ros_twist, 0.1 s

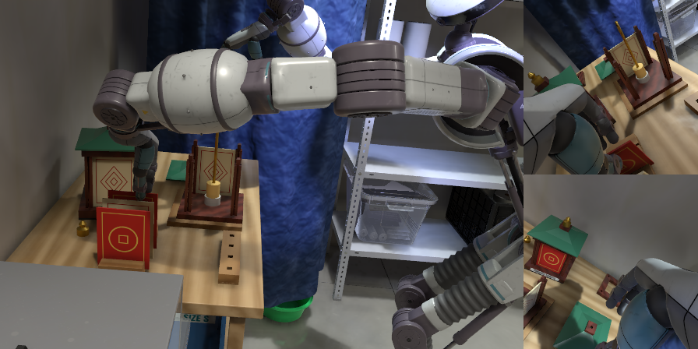R 730 44 1131, 0 0 -100, 95 32 0, 55, tips 21 20 153, 30 96 155, 6 96 155. L 754 550 958, 0 0 -100, -33 94 0, 17, tips 21 -39 153, 30 -77 155, 6 -77 154. Base. Camera 232 1475 1410, 25 -90 -35, -95 -30 10

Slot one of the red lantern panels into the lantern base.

right_twist: {linear: {x: 0.000, y: 0.000, z: 0.000}, angular: {x: 0.00, y: 0.00, z: 0.00}}
right_gripper: {position: 0.055}
right_thumb: {thumb_x: 0.000, thumb_y: 0.000, thumb_z: 0.000}
right_index: {index_x: 0.000, index_y: 0.000, index_z: 0.000}
right_middle: {middle_x: 0.000, middle_y: 0.000, middle_z: 0.000}
left_twist: {linear: {x: 0.004, y: 0.002, z: -0.009}, angular: {x: 0.00, y: 0.00, z: 0.00}}
left_gripper: {position: 0.017}
left_thumb: {thumb_x: 0.000, thumb_y: 0.000, thumb_z: 0.000}
left_index: {index_x: 0.000, index_y: 0.000, index_z: 0.000}
left_middle: {middle_x: 0.000, middle_y: 0.000, middle_z: 0.000}
cmd_vel: {linear: {x: 0.000, y: 0.000}, angular: {z: 0.00}}
